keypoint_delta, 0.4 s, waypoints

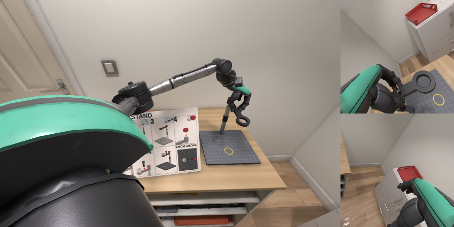R 470 204 -96, 0 100 0, 78 0 62, 96, tips 15 -12 123, 21 106 124, 4 106 125, -13 107 122, -28 104 102. L 290 353 475, 1 100 -4, -99 1 -12, 17, tips 15 -28 124, 23 -60 125, 6 -60 124, -10 -43 55, -22 -41 51. Base. Head 52 36. Camera 592, -3 61 79, 100 4 0

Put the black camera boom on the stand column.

R500500501 L500508501515501502486501498t501479494i498511496m500509496r500500500l500500500
